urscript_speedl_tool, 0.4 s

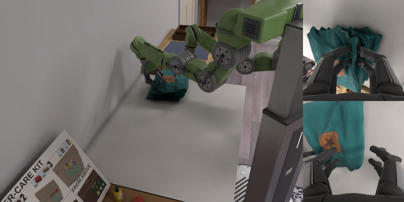R 144 789 1387, -18 98 4, 97 18 -18, 81, tips 18 -49 147, 18 48 147, -18 49 147, -18 -48 146. L -10 835 1372, 36 93 -7, -91 37 18, 1, tips 19 9 144, 18 -8 143, -18 -9 143, -18 9 143. Base. Camera 916, -3 57 82, 100 5 0

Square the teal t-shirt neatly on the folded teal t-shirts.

speedl(in_tool([0.000, 0.000, 0.000, 0.00, 0.00, 0.00]), a=5) # right
rq_move(90) # right
set_thumb([0.000, 0.000, 0.000]) # right
set_index([0.000, 0.000, 0.000]) # right
set_middle([0.000, 0.000, 0.000]) # right
set_ring([0.000, 0.000, 0.000]) # right
speedl(in_tool([0.002, 0.001, -0.022, -0.11, 0.01, 0.00]), a=5) # left
rq_move(255) # left
set_thumb([0.000, 0.036, 0.026]) # left
set_index([0.000, -0.046, 0.040]) # left
set_middle([0.000, -0.048, 0.042]) # left
set_ring([0.000, 0.047, 0.041]) # left
set_base([0.000, 0.000, 0.000])
